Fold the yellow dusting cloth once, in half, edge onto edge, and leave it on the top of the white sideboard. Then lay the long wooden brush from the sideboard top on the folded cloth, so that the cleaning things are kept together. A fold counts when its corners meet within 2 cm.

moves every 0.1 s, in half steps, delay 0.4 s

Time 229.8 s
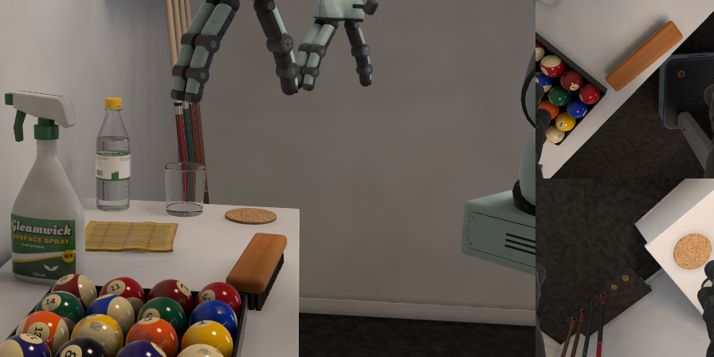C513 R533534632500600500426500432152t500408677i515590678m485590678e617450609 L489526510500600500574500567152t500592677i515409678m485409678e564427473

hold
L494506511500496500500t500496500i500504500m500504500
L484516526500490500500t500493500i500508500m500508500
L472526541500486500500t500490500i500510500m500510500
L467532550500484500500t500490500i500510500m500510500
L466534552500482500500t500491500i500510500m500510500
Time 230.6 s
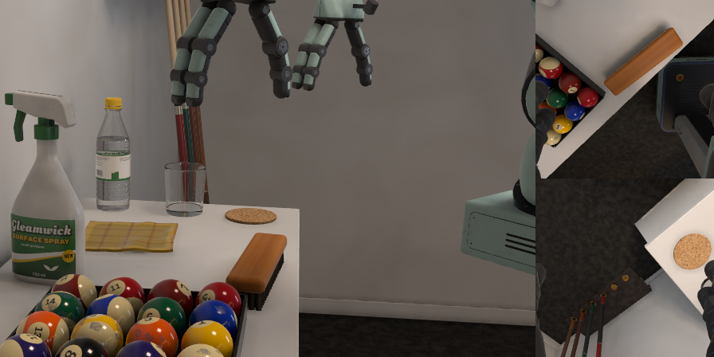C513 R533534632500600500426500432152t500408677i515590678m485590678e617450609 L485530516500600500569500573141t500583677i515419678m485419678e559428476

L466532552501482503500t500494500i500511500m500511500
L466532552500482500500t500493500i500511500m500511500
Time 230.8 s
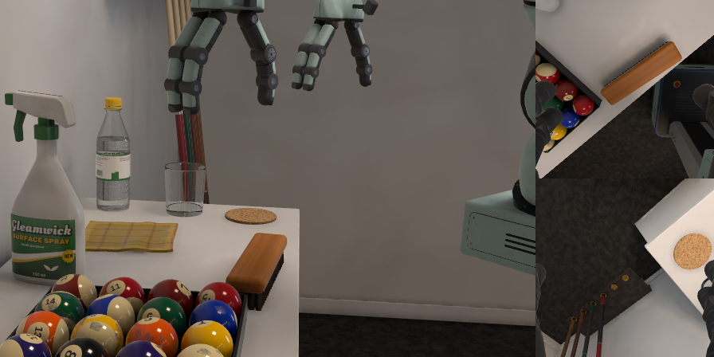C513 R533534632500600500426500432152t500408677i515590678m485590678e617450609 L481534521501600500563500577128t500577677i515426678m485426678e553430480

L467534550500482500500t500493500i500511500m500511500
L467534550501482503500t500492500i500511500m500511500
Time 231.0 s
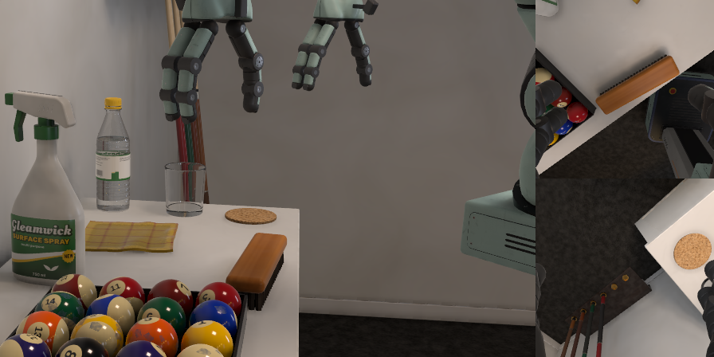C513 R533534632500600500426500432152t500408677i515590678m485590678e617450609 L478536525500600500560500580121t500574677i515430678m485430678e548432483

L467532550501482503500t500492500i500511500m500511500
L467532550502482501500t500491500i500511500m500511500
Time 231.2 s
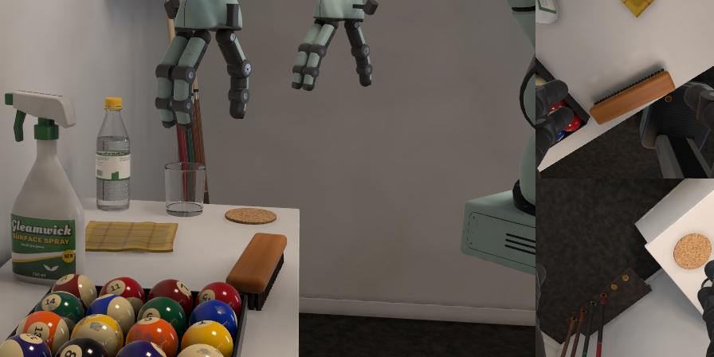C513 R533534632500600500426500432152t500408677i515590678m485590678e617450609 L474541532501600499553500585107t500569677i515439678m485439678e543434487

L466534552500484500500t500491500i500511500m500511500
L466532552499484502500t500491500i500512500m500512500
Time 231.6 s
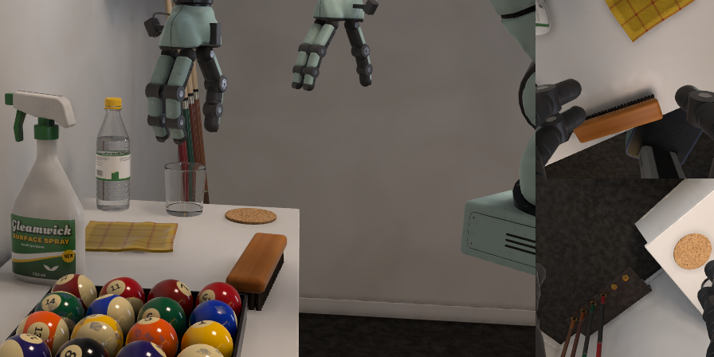C513 R533534632500600500426500432152t500408677i515590678m485590678e617450609 L468547541501600500542500591087t500560677i515451678m485451678e534440496

L467534550500482500500t500490500i500512500m500512500
L467534550500482500500t500489500i500512500m500512500
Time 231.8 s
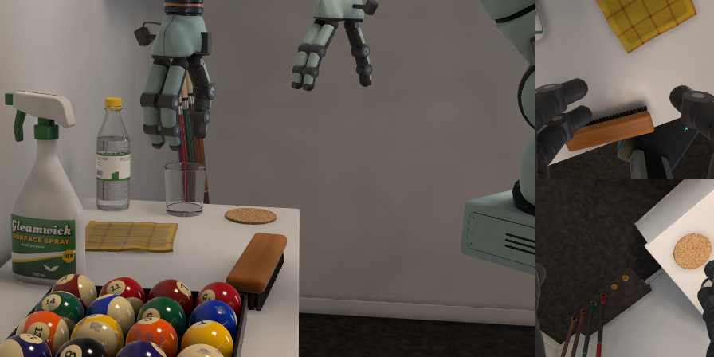C513 R533534632500600500426500432152t500408677i515590678m485590678e617450609 L464551547501600499537500593074t500554677i515457678m485457678e530444501

L466532552501482503500t500489500i500511500m500511500
L466532552501482503500t500489500i500506500m500506500
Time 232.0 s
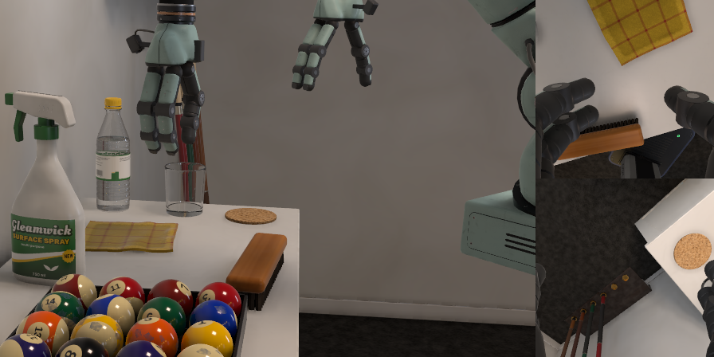C513 R533534632500600500426500432152t500408677i515590678m485590678e617450609 L459555553500600500528500596058t500547677i515467678m485467678e526448505

L467532550502482501500t500489499i500506499m500506499
L467534550500482500500t500489500e471554539
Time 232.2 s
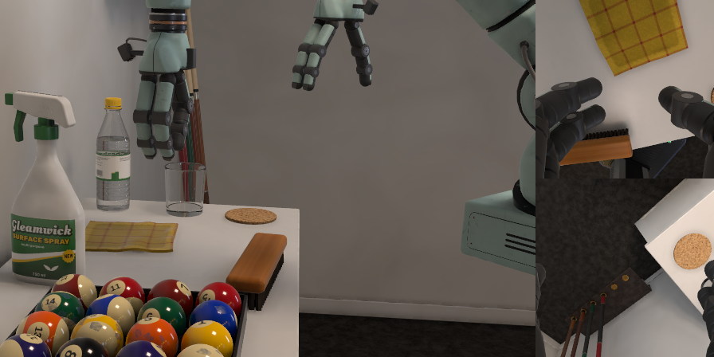C513 R533534632500600500426500432152t500408677i515590678m485590678e617450609 L456559559501600499522500598044t500541677i515474679m485474679e523452511

L467534550499480502500t500489500i500503500m500503500e474556542
L468536548501480503500t500497499i500503499m500503499
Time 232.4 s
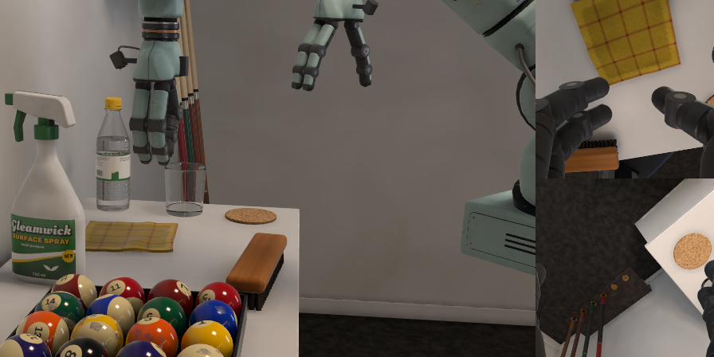C513 R533534632500600500426500432152t500408677i515590678m485590678e617450609 L453561563500600500517500599035t500536677i515478678m485478678e520457516

L470540547502482501500t500490496i500509497m500509497
L472548541502486501500t500497500i500500501m500500501
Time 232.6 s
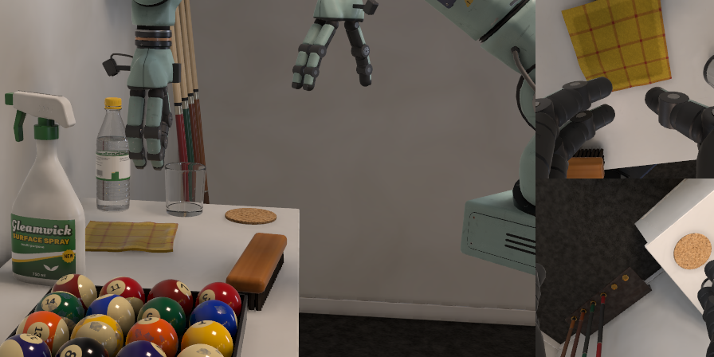C513 R533534632500600500426500432152t500408677i515590678m485590678e617450609 L449566570501600500508500600024t500527677i515481678m485481678e517463520

L478556532499490502500t500495499i500502500m500502500
L486558522t500491497i500505498m500505498
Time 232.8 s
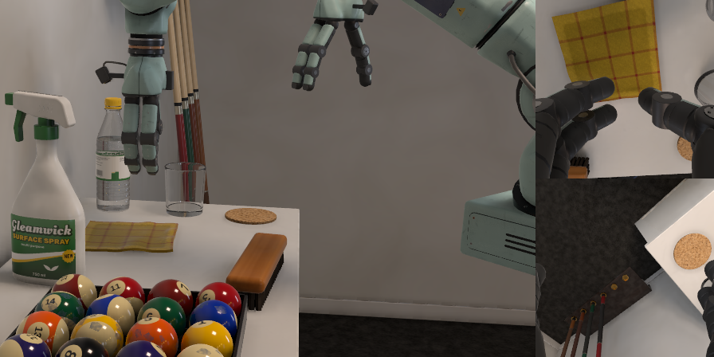C513 R533534632500600500426500432152t500408677i515590678m485590678e617450608 L446568573500600500502500600019t500523677i515481678m485481678e514469525

L493556512t500501501i500497501m500497501
L497548503502500501500
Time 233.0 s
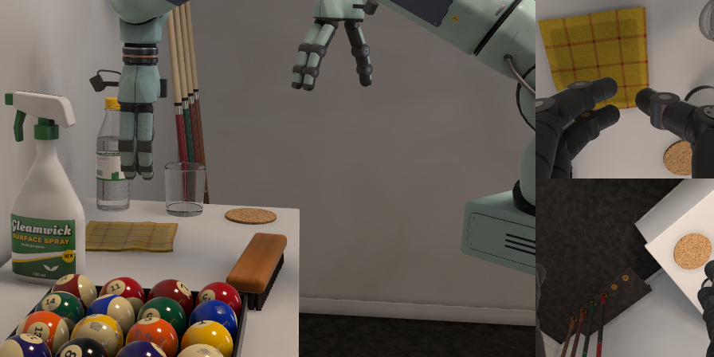C513 R533534632500600500426500432152t500408677i515590678m485590678e617450609 L443573578501600500497500600011t500519675i515486677m485486677e512476529

L498536499
L500522500i500498500m500498500
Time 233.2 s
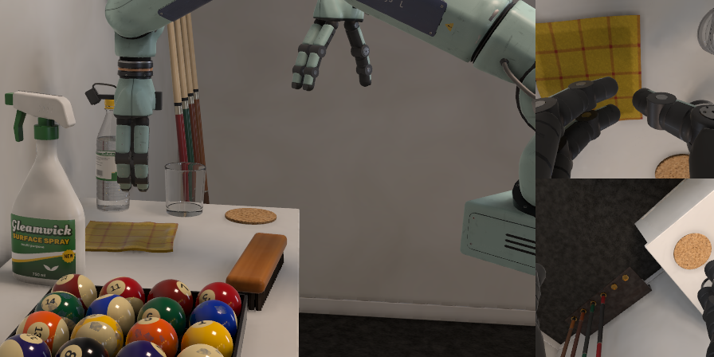C513 R533534632500600500426500432152t500408677i515590678m485590678e617450608 L441580580500600499495501600008t500516674i515486677m485486677e510482533

hold
hold
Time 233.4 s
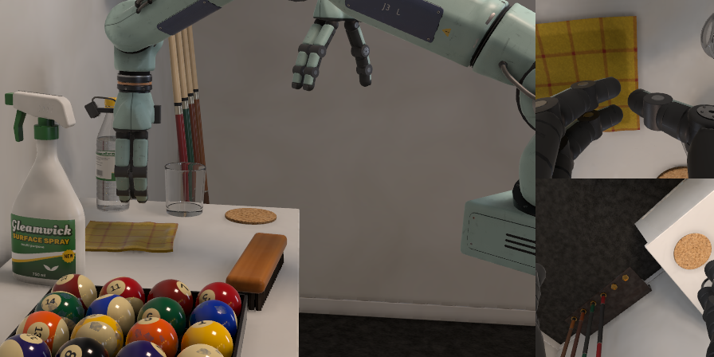C513 R533534632500600500426500432152t500408677i515590678m485590678e617450609 L441585581500600500495501600012t500518676i515484678m485484678e509485534

hold
L500500500
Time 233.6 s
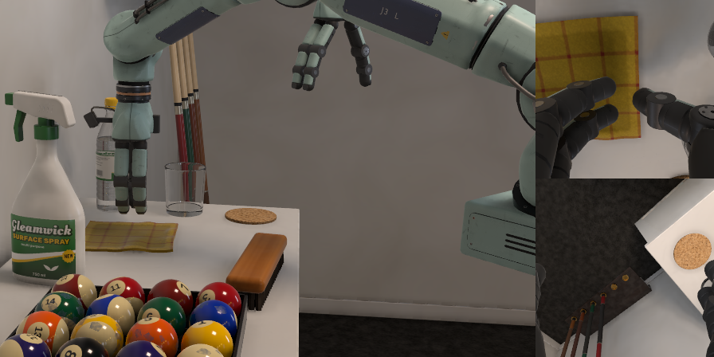C513 R533534632500600500426500432152t500408677i515590678m485590678e617450609 L441588581500600500495500600015t500520676i515482678m485482678e509486534

L500506500
L503516499
L503526499500502500500
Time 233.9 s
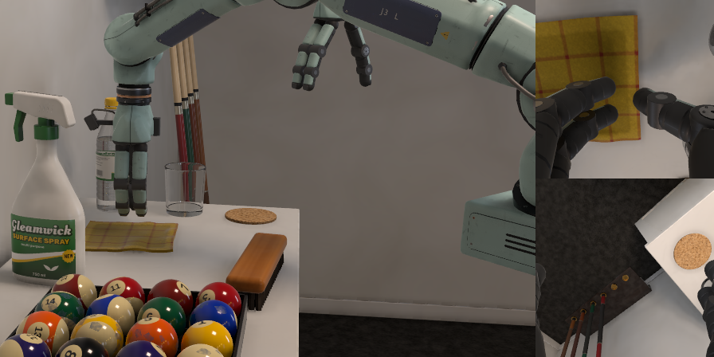C513 R533534632500600500426500432152t500408677i515590678m485590678e617450609 L441588581500600500495500600015t500520677i515482678m485482678e509486534

L500532500
L500526500
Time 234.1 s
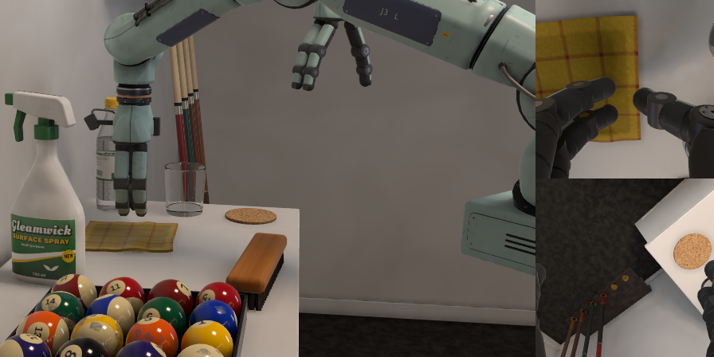C513 R533534632500600500426500432152t500408677i515590678m485590678e617450609 L441588581500600500495500600015t500520677i515482678m485482678e509487534

L500516500
hold
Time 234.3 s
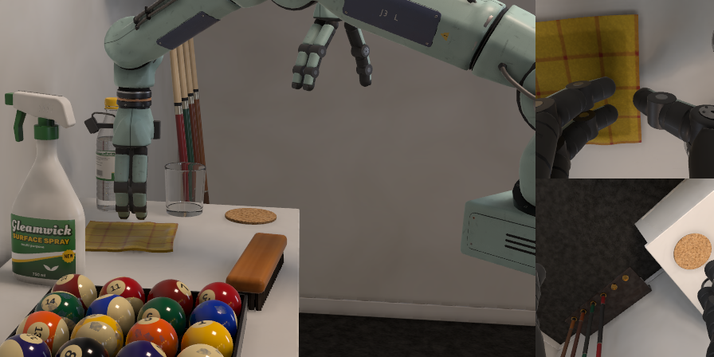C513 R533534632500600500426500432152t500408677i515590678m485590678e617450609 L441591581500600500495500600015t500520677i515482678m485482678e509488534

hold
Li500499501m500499501
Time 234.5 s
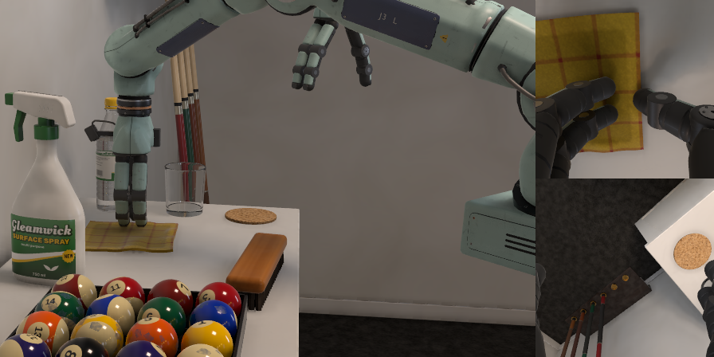C513 R533534632500600500426500432152t500408677i515590678m485590678e617450609 L441594581500600500496500600015t500520677i515482678m485482678e508490534

hold
L500506500
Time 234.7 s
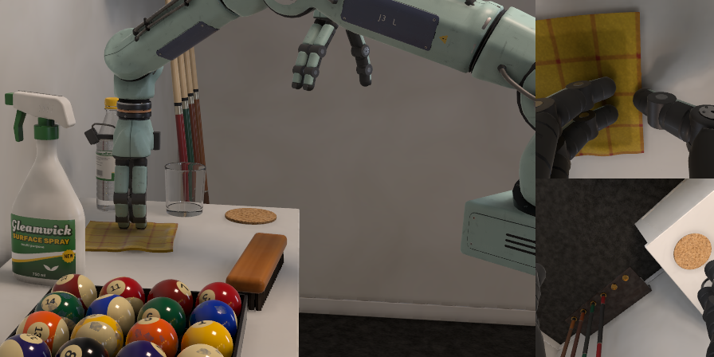C513 R533534632500600500426500432152t500408677i515590678m485590678e617450609 L441594581500600500496500600015t500520677i515482677m485482677e508490534

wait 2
Lm500498501
Li500498501
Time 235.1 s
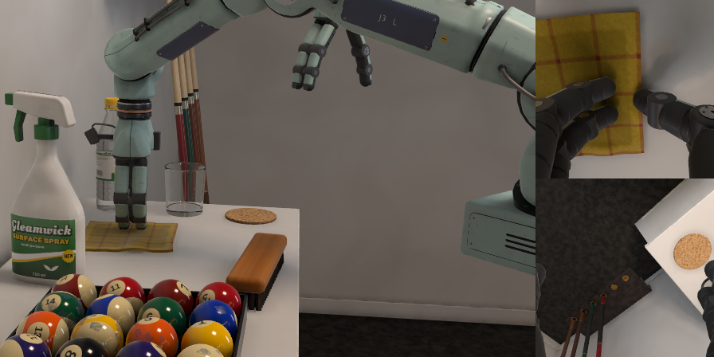C513 R533534632500600500426500432152t500408677i515590678m485590678e617450609 L441594581500600500496500600015t500520677i515482678m485482678e508490534

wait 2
Lt500498500i500501500m500501500
Lt500495500i500504500m500504500
hold
Lt500495500i500504500m500504500
L502506501t500495500i500504500m500504500
Lt500495500i500504500
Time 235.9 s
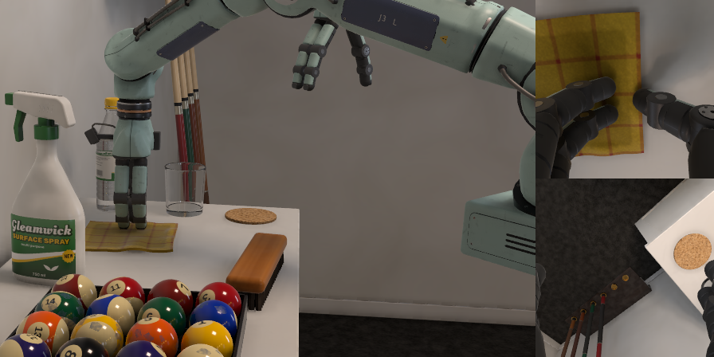C513 R533534632500600500426500432152t500408677i515590678m485590678e617450609 L441594581500600500496500600012t500518677i515483678m485483678e508490534

Lt500495500m500503501
Lt500495500i500503501m500503501
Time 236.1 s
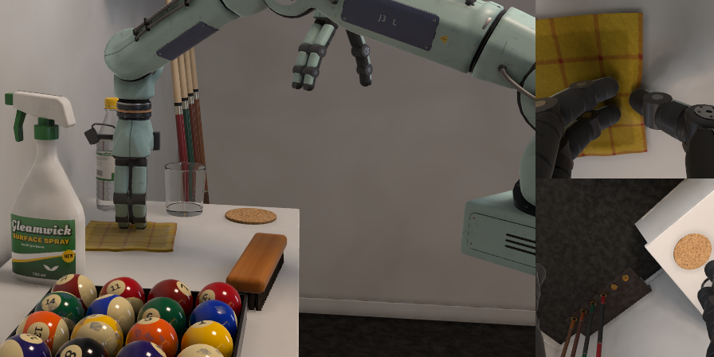C513 R533534632500600500426500432152t500408677i515590678m485590678e617450609 L441594581500600500496500600006t500515676i515486678m485486677e508490534

L502508501t500495500i500503501m500504501
L502508501t500495499i500504500m500505500
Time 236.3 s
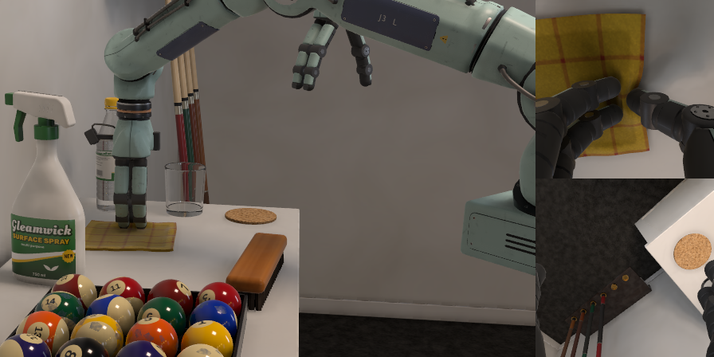C513 R533534632500600500426500432152t500408677i515590678m485590678e617450609 L441594581500600500496500600001t500512676i515488677m485488677e508490534

L502508501t500498499i500505500m500501500
L502508501i500506500
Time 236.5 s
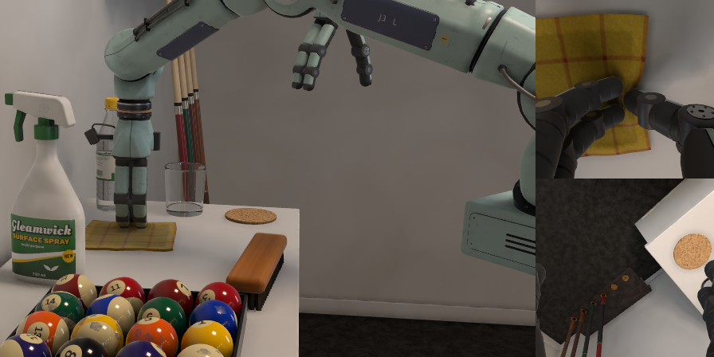C513 R533534632500600500426500432152t500408677i515590678m485590678e617450609 L441594581500600500496500600000t500509677i515490678m485490678e508490534

Li500503500
L501506503t500488494i500507496m500509496
Lt500478489i500514492m500516493
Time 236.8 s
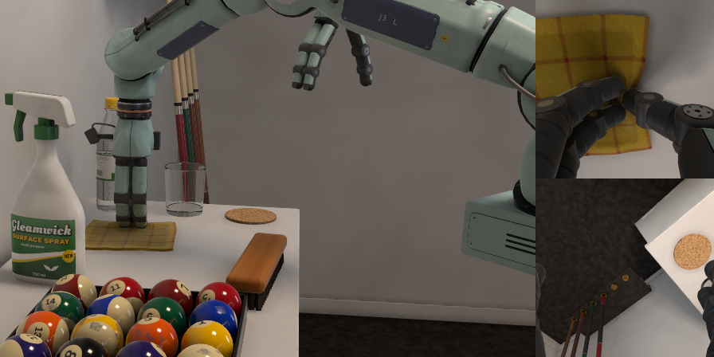C513 R533534632500600500426500432152t500408677i515590678m485590678e617450609 L441594581500600500496500600000t500509678i515491678m485490679e508489534

Lt500472484i500519489m500521490
Lt500473485i500519490
hold
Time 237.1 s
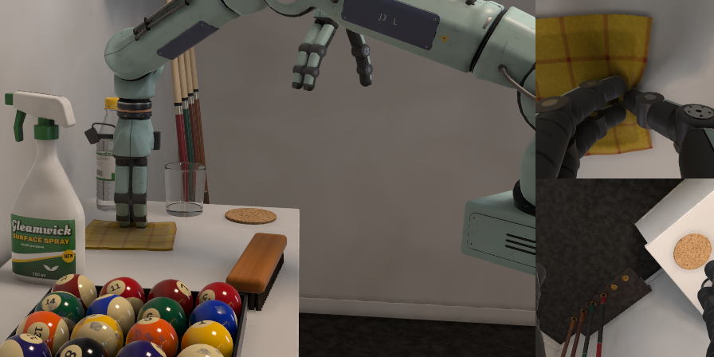C513 R533534632500600500426500432152t500408677i515590678m485590678e617450609 L441594581500600500496500600000t500509677i515493678m485491678e508489534

hold
L501484492
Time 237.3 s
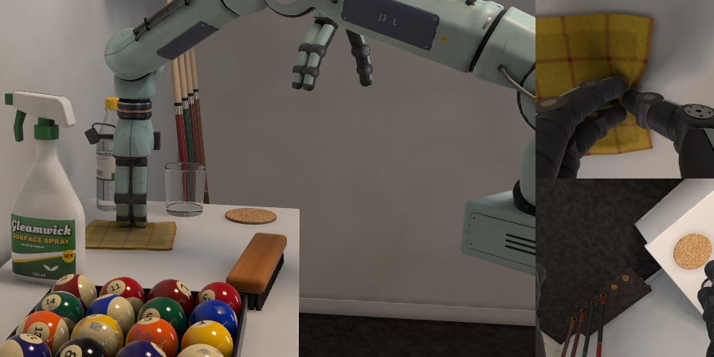C513 R533534632500600500426500432152t500408677i515590678m485590678e617450609 L441594581500600500496500600000t500508677i515493678m485491678e508490534

L502466484
L501452468
L504452455
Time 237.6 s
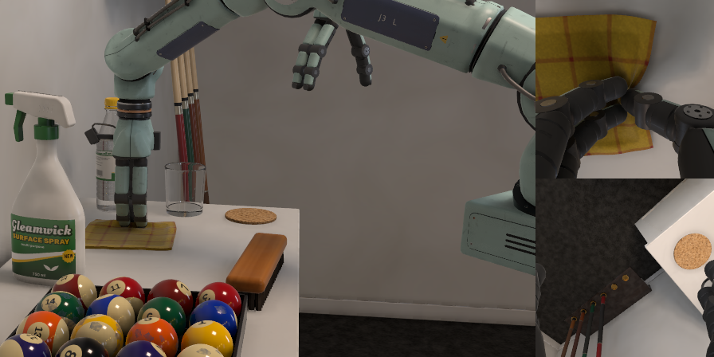C513 R533534632500600500426500432152t500408677i515590678m485590678e617450609 L441594581500600500496500600000t500508677i515493677m485491678e508490534

L502466441
L502486435
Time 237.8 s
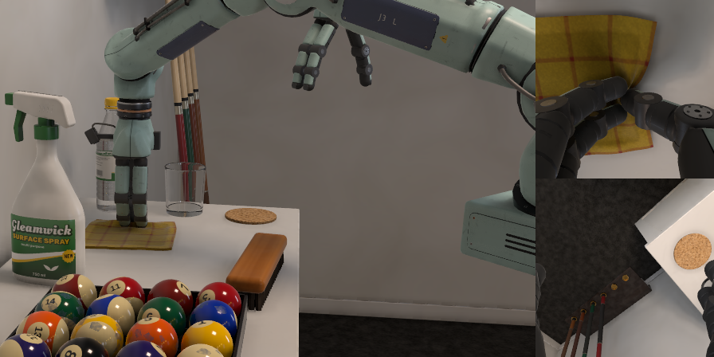C513 R533534632500600500426500432152t500408677i515590678m485590678e617450609 L441592580500600500496500600000t500507677i515493677m485491678e509487533

L502508441
L501522456
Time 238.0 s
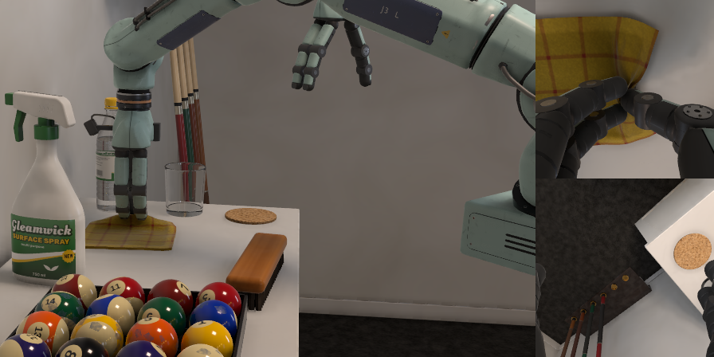C513 R533534632500600500426500432152t500408677i515590678m485590678e617450609 L441587576500600500496500600000t500507677i515493677m485491678e509481529

L502526471
L502524482
